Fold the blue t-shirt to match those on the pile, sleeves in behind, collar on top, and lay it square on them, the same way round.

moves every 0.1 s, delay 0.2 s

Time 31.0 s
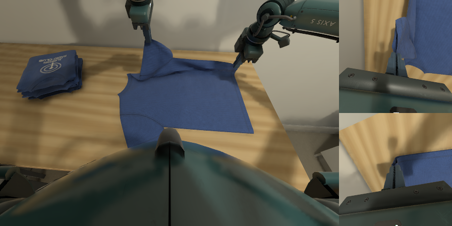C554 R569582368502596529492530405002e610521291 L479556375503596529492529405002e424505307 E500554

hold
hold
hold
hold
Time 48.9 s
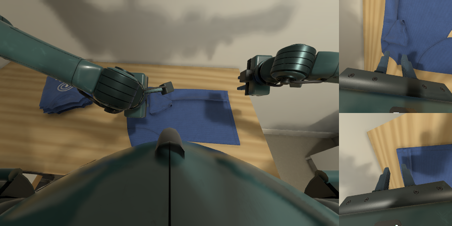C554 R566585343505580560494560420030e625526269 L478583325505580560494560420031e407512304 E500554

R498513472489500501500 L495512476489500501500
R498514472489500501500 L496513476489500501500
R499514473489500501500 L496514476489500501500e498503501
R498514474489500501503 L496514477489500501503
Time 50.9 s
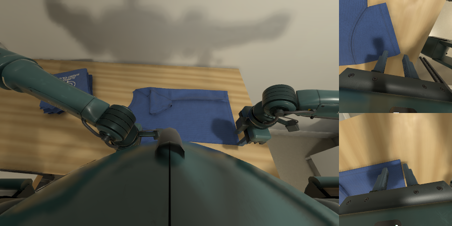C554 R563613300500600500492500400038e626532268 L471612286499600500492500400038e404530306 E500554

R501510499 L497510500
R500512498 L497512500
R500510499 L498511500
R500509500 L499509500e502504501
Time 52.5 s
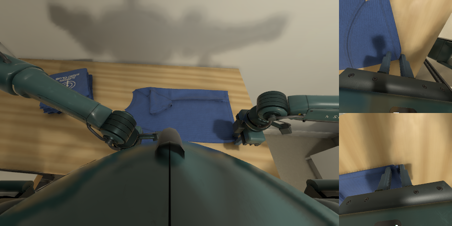C554 R564619302500600501492501400021e626534270 L470619288500600501492501400021e404533306 E500554

R500504502498500500495 L500502503499500500495
R501504503 L500502504
R501504502499500500497 L500502503500500500497
hold
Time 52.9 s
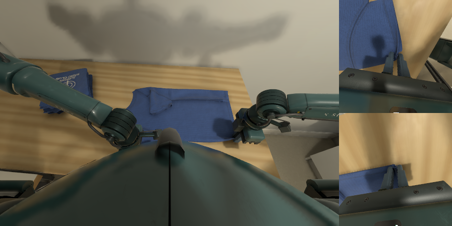C554 R564619303500600501492501400010e625534271 L470619289500600501492501400010e404533306 E500554

R500504501 L500502502499500501495
hold
R501504501 L500502502
R501504501
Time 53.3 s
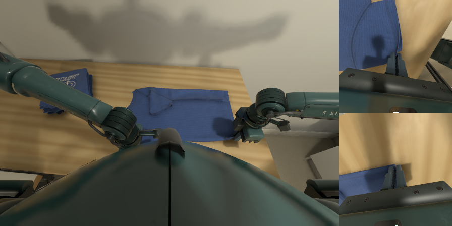C554 R564619304500600501492501400006e625534272 L470619290500600501492501400003e404533306 E500554

hold
R501504501500500500495
hold
hold
hold
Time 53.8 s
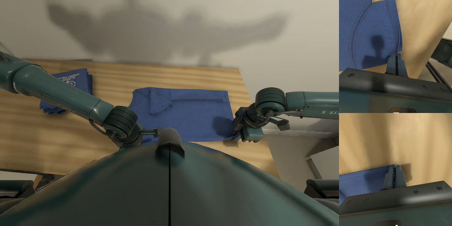C554 R564619304500600501492501400004e625534272 L470619290500600500492500400003e404533306 E500554

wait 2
R500501500498500501500 L500494501
R500497500496500501500 L500485502499500500500
R501494501495500500500 L501478503498500500500
R501492502495500500500 L501476504497500500500
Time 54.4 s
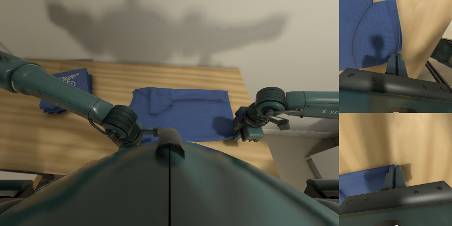C554 R564619304500600499492499400004e625534272 L470617290499600500492500400003e404532306 E500554

R500491503495500500500 L501475507497500500500
R500491503495500501500 L501474510497500500500
R500490504494500501500 L501473512497500501500e496481495
R500490505494500500500 L501473515497500501500e497481495
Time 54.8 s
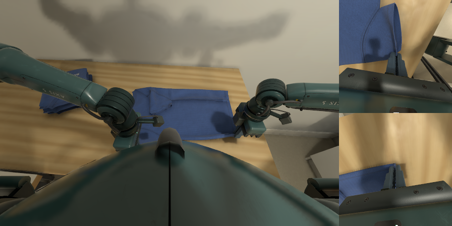C554 R564615305499600491492491401004e624533273 L470605293500600496492496400003e401524303 E500554

R501490507494500500500 L502474519497500500500
R501491508494500500500 L502475522497500500500
R501491509493500501500 L502476526497500500500
R500492510493500501500 L503478529496500501500
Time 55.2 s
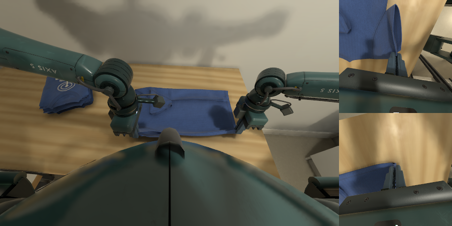C554 R564611307499599483492483402004e623531275 L471595299499600492492492401003e400519302 E500554

R500493511493500501500 L503481532496500501500
R500493512493500500500 L504483534497500500500
R501494513492500500500 L503487536497500500500
R501496514492500500500 L504491538496500500500
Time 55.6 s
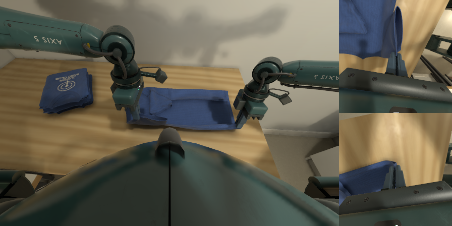C554 R564608312497596474492473404004e620530279 L472586312498599486492486401003e401516302 E500554

R501498515493500501500 L504496540496500501500e517501510
R501499515493500501500 L504500540497500501500e520503511
R501500514493500500500 L503504538497500500500e522506512
R501502514493500500500 L503508537497500500500
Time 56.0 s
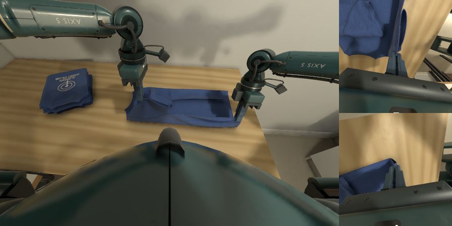C554 R565606319496592462492462408004e615530287 L474583330498598480492480402003e409517307 E500554

R501503514493500500500 L503511536497500500500
R501504513493500501500 L503515535497500500500
R501505512493500501500 L503518532497500500500
R501506511494500500500 L502520529498500501500
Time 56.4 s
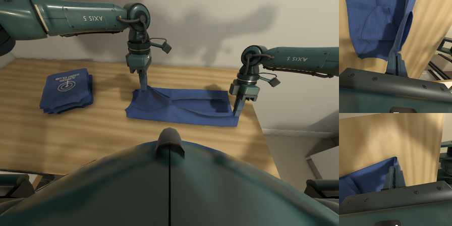C554 R565607324496588453493453412004e609532293 L475587345498597475492475404003e419523311 E500554

R501507510494500500500 L502521526498500501500
R501508509494500500500 L502523523498500500500
R501508508494500500500 L502523520498500500500
R500508507495500500500 L502523517498500500500
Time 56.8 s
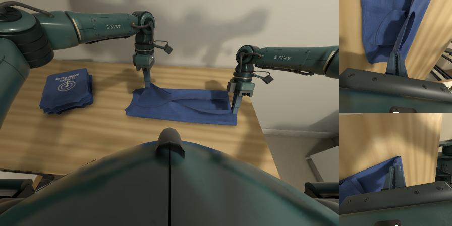C554 R566610328495584446493446416004e604535297 L476595354497596472492471405003e428528314 E500554

R500507505495500501500 L502523514498500500500
R500507504495500501500 L501523511498500501500
R500507503495500500500 L501522508498500501500
R500507503496500500500 L501520506498500500500
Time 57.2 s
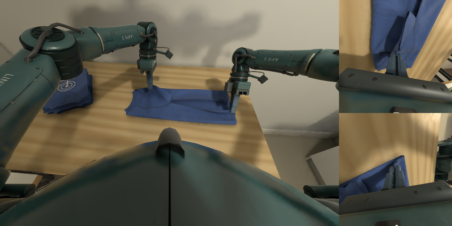C554 R566613331494579439493439421004e598540302 L477606362497595468492468406003e442539315 E500554

L500512504
L500504502
R500500500
hold
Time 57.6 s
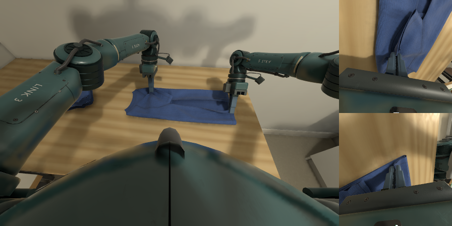C554 R566615332494577436493436424004e595542303 L477611363497594466492466406003e449544314 E500554

hold
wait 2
L499501497499500500500
L498502495497500501500
R501501500 L497502493496500501500
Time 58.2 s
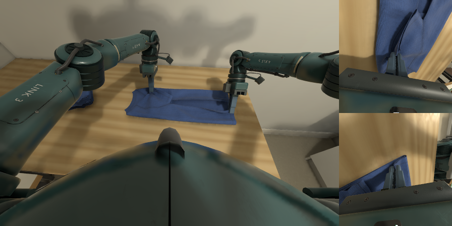C554 R566615332494577436493436423004e595542303 L477611363497594466492466406003e449544315 E500554

L498502493497500500500
R500501500 L497502494497500500500
R499501501 L498502494497500500500
R500501501 L499501496
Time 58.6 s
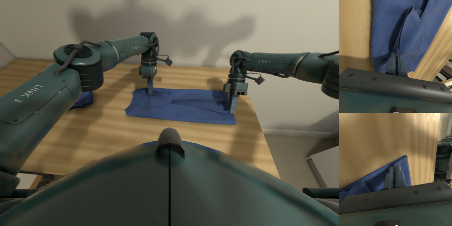C554 R566615332494577436493436423004e595542303 L476612360496592461492461408003e448545315 E500554

hold
hold
hold
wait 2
L500501503502500500500
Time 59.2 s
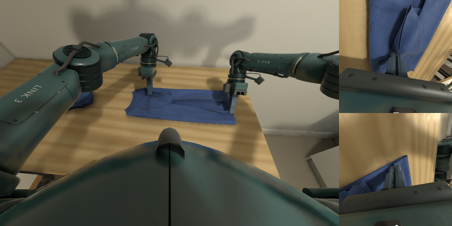C554 R566616332494577436493436423004e595542303 L475612359496592460492460409003e448545315 E500554

L501502507504500500500
L501501508505500500500
R500500500499500500510 L501501507505500499510
R500500500499500500505 L500500505504500499506
R500500500500500500504 L500500503503500500509
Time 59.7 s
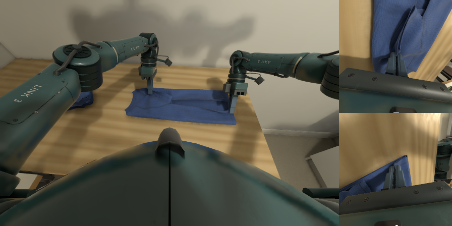C554 R566616332494577436493436423004e595542303 L476613361496593464492464407003e448545315 E500554

R500499500 L500500502
R500498500500500500512 L500500502501500500510
R500498501 L500500502501499500500
R500498502500500500503 L500499502502500500504
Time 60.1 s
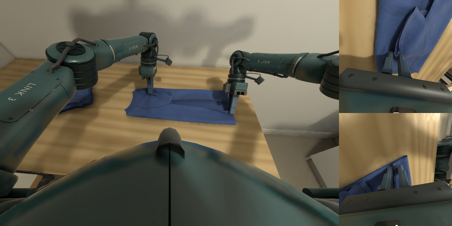C554 R566615332494577436493436424014e594542304 L476613363497595468492468406013e445544315 E500554

R500497504503500500500 L500497504504500500500
R500495506506499500500 L500494506506500499503
R501491510507500499500 L501490508507500499500
R501489514507500499505e500488501 L501485510507500499503
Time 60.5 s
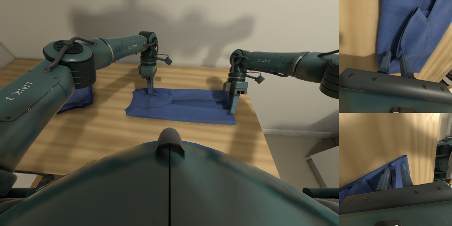C554 R566615333494577437493437423025e595542303 L476612364497596471492471405024e444543315 E500554

R501487517507500499500 L501482512507500499500
R501487517506500500500 L501482513507500499500
R501491512504500500500 L501488509505500500500
hold
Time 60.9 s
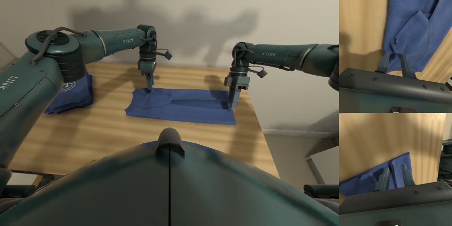C554 R566611338496583445493445417030e595537303 L476607368498598481492481402030e439538315 E500554

hold
R500500500
hold
hold
B500499495
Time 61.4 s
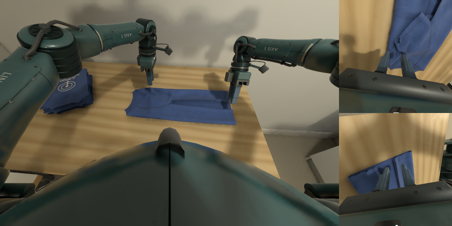C554 R567608341496585448493448415030e595536304 L476604370498599485492485401030e439536315 E500554

B500497481
L500500500 B501494462
B501492447
B501491440
B501491443
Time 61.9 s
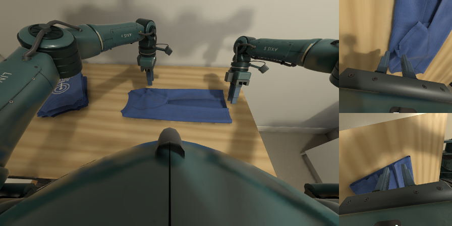C554 R567608341496585448493448415030e595536304 L476604370498599485492485401030e439536316 E500554

B501493455
B501496474
hold
hold
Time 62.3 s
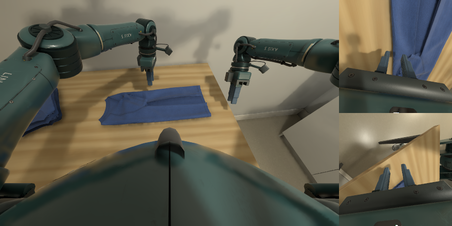C554 R567608341495585448493448415030e594536304 L476604370498599485492485401030e439536316 E500554

hold
hold
hold
R492500509503493503500 L503499491503493500500
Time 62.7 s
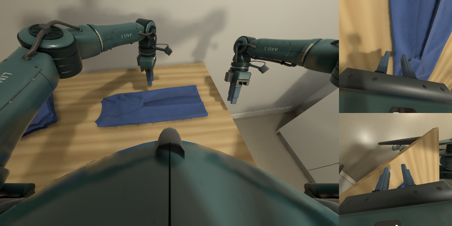C554 R567608341496585448493448415030e595536304 L476604370498599485492485401030e439536315 E500554

R485500518506487506500 L506497482506485501500
R480499522508484507500 L508496477508482500500
R482499520507484506500 L510497478508482500500
R483499519507483506500 L513498479508482500500
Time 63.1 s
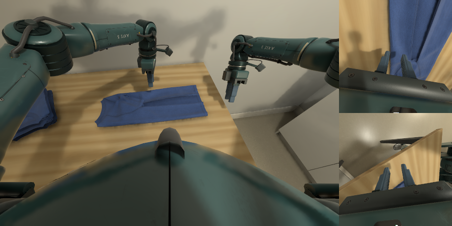C554 R563608346497588452506452412030e590537306 L478603366499600491505491401030e430531315 E500554

R484500519507483506500 L513498481507481500500
R485500518508483506500 L515499482507481500500
R486500516507483506500 L516499483507482499500
R486499515507483506500 L517499483508482499500
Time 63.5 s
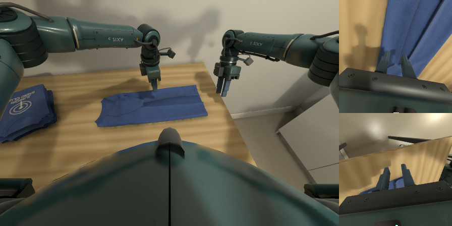C554 R557608353499592460528462412030e585537309 L482602358500600501527501404030e425527314 E500554

R487499515507483505500 L518498485508482498500
R487500514507483504500 L519499487508482498500
R488500512507483504500 L519500489508481498500
R489500511507483504500 L518500490507482498500
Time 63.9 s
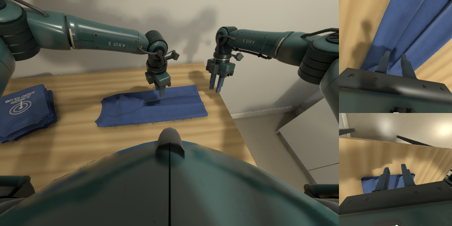C554 R551608360500595469551473418030e581537310 L489602352500599513551511415030e426523313 E500554

R490500510507482504500 L518499491507482497500
R489501509506482504500 L518499491508483496500
R489501508506483503503 L518500491508483496503e518491500
R490501508505483503500 L519502491508483496500e520493500
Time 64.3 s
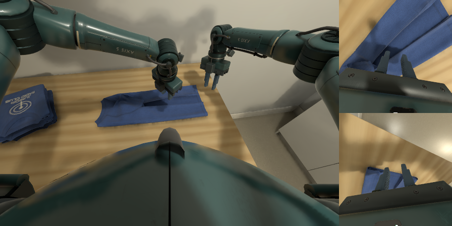C554 R546608364501598479572484432030e579536311 L497602347499597523572517432030e431520314 E500554

R490502509505483503504 L521503491508483496504
R490503509505483502500 L523504492508483495500
R490503509506483502500 L524505493508483495500
R490503508506483502500 L525506493509483494500
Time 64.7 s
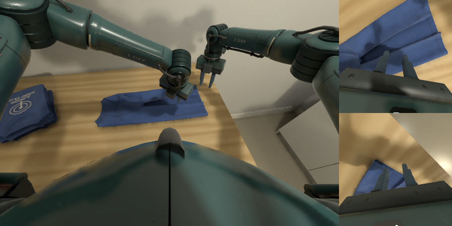C554 R542608368501599487587493451034e577537311 L505602343498594534587519454034e440518314 E500554

R491504508506483502503 L526507493509484494503
R490504508505483501500 L527508495508484494500
R489504508505482501500 L529509495508484494500
R489504507506482501500 L531509496509485493500
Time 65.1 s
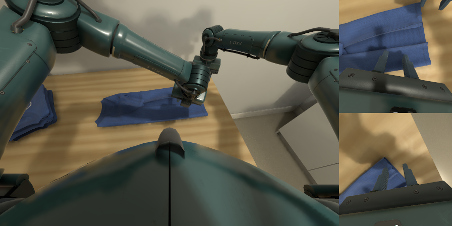C554 R538610371500600495597499474037e576537312 L515604341496589545596516478037e451520313 E500554

R489505506506483500503 L531509496509485493503e533520493
R489505505506483500500e497498501 L532510497509485492500e530530493
R489504503505484500500e497497501 L530509498509487492500e524536493
R494502502503490500500e499499500 L519506499506492495500e515525495
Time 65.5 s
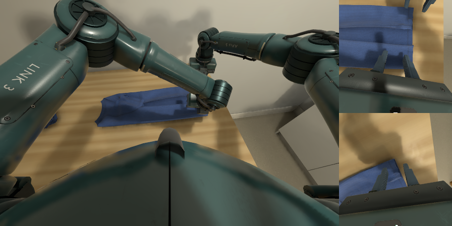C554 R533611374500600503600500499040e574538312 L528608339493584554600508501040e466527311 E500554

R497501501501496500500 Le505511498
L501500501
R500499500 L500499500500500500500
hold
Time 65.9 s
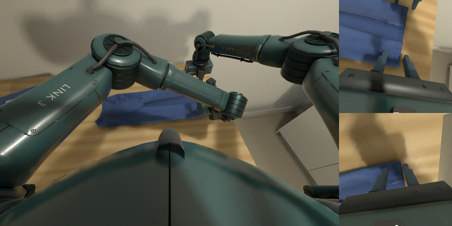C554 R530612375499600508599500515040e574538312 L536611338491580560599500515040e472537309 E500554

R501501499 L500501500
R501506499500500502500 L501505501500500502500
R501510498500500504500 L503509501499500504500e507512496
R501511498499500505500 L503511500499500505500e506518496
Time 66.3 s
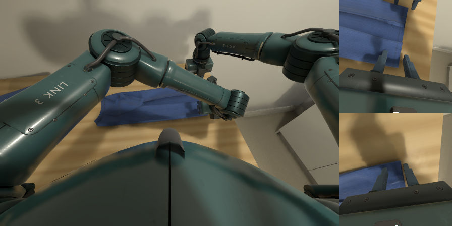C554 R530611375498600508599500515040e575538312 L536609338491579560599500515040e473536309 E500554

R501510498499500504500 L502510500499500504500e507515496
R501509499 L501509500e502513498
R500506500500500501500 L500507501500500501500e499510499
R500507500 L499507500e500511499
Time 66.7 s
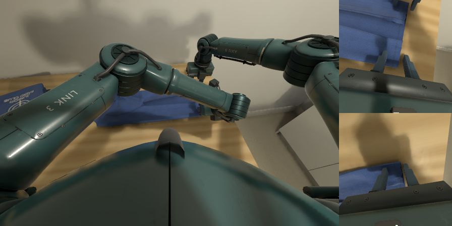C554 R531616374493599507599506515040e577541311 L537614338486580559599506515040e475543307 E500554

R499506500 L500505500e499509499
Le498506500
hold
hold
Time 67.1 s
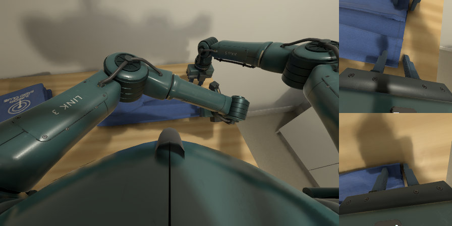C554 R531618375492599507599507515040e576542311 L537616338485579559599507515040e475546307 E500554

hold
R500503500 L500503500
R500503500500500500495 L500503500500500500494
L499503500
R499504500500500500491 L499504500499500500493
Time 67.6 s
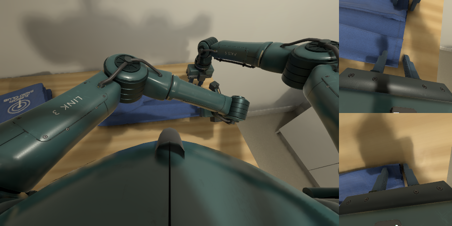C554 R531618375492599507599507515038e576542312 L537616339485579559599507515036e475546307 E500554

R499504500 L498504500
R499504499500500499493 L498504500499501499493
R497504499 L497504500
R497504499499500499494 L497504499500500499494
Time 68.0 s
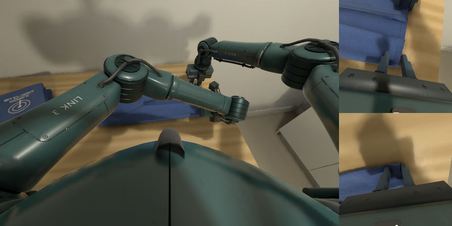C554 R530618375491599507599508515026e576542312 L536616339485579559599508515026e475546307 E500554

R496504499 L496504499
R497504499500500500494 L496505499499500500493
R496504499500500500500 L495505499
R497505500500500499496 L496505499499500499496
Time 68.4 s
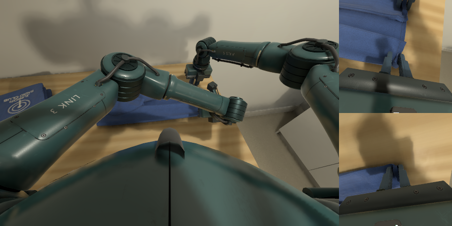C554 R528618374492599507599507515014e575542312 L535615338485579560599507515015e473546308 E500554

R496505499 L496505499
R496505499500500500495 L496505499
R497505499500500500495
R498505500 L497505500
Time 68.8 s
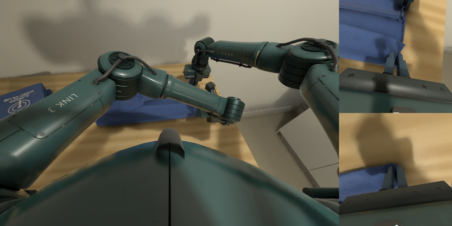C554 R527617374492599507599507515007e574542312 L534615338486579560599506515009e472546309 E500554

hold
hold
hold
R498498500 L497498500498500500500
R497491500 L496492499498500499500
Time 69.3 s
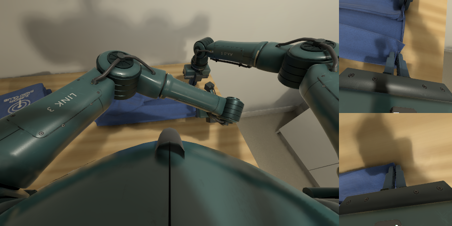C554 R527617374492599507599507514005e574542312 L533615338486579560599506515008e471545309 E500554

R496484500500500501500 L496485500499500497495
R496480500501500501490 L495481499499500497500
R495479500 L493479499499500497500
R493479499 L492479499499500498500
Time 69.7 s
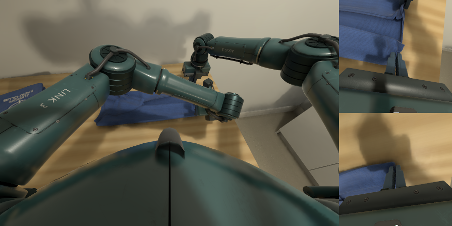C554 R526613374491599507599508514005e575540312 L532611338488580559599504515004e469543310 E500554

R491478499e499485501 L492478499499500498500e488483504
R491476499501500501500e499485501 L491477499499500497500
R489475499e498485500 L489475498499500496500e490489504
R488473498500500502500e499492500 L487473498498500495500e475487506
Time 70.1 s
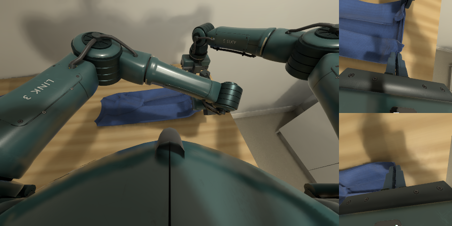C554 R523605373491599508599508515004e575536312 L529603337491581558599501515004e463539312 E500554

R484470497499500502500e494487501 L484470498497500494500e470484505
R483469497499500502500e491482501 L481469498497500494500
R480470497500500502500e490484501 L480471497498500494500
R479472497500500502500 L479473497498500494500
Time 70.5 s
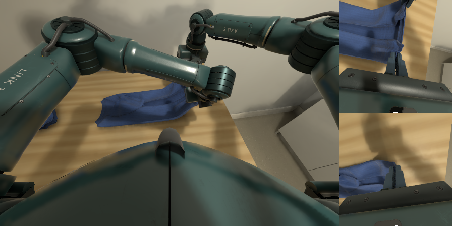C554 R516592372488599508598510515004e572529312 L522590336498584555599493515004e450531315 E500554

R478476497500500503500 L478477497498500494500
R477478497500500503500 L477479497498501494500
R477480497500500504500 L477481497498501494500
R475481497501500504500 L476482497498500494500
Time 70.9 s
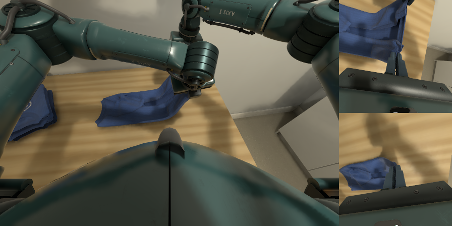C554 R508583371485599508598513514004e569526313 L514581335505585553598485515004e439527315 E500554

R474483497501500504500 L475484496498500494500
R473486497501500504500 L474486496498501493500
R473489497501500504500 L472489496498501493500
R472492496501500504500 L472493496498501494500
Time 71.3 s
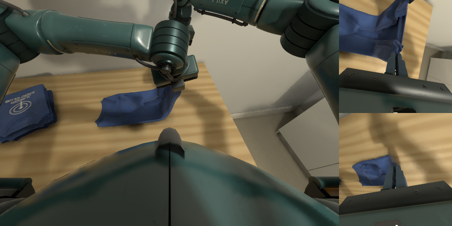C554 R498575370480598509597518514004e564523313 L504574334513585551596477514004e424525313 E500554

R472495496500500503500 L472496496498500495500
R472497496500500503500 L472498496498500495500
R470498496500500503500 L471498496499500495500e463502479
R470498496501500503500 L470498495499501496500
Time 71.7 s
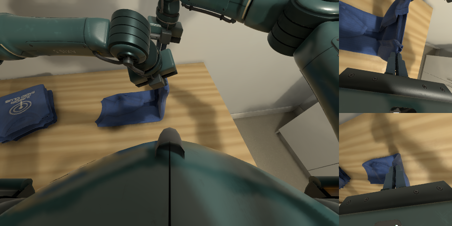C554 R487572369476597509596523515004e557522313 L492571332521585548594469514004e408527308 E500554

R469499495501500503500 L469499495499501496500
R468499496501501503500 L468499495499501496500
R467500496500501503500 L467500495499500496500
R469500496500500503500 L469500495499500496500
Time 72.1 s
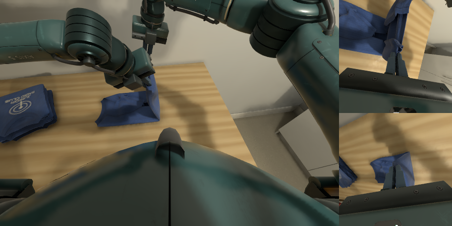C554 R472571367471595510595527514004e546523313 L478570330527584547592463513004e388529295 E500554

R480500497 L480500497499500497500
R492499499
hold
R501500500500500501500
